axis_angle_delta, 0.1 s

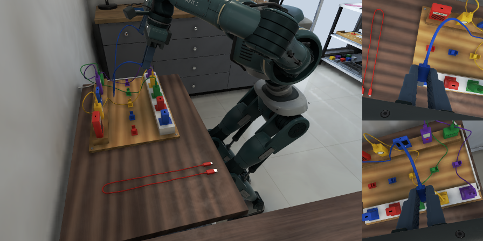R 509 -124 314, 47 2 -88, 4 -100 -1, 11. L 510 177 304, 35 2 -94, 3 -100 -1, 15. Base. Camera 523 860 614, -14 -77 -62, -98 18 0

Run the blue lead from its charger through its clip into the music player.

right position: 0.0 0.1 0.0; rotation: -1.00 -0.02 -0.05 0.2; gripper: 0.0
left position: 0.0 0.1 0.0; rotation: -0.95 -0.30 0.01 0.2; gripper: 0.0
base: 0.0 -0.4 -0.3
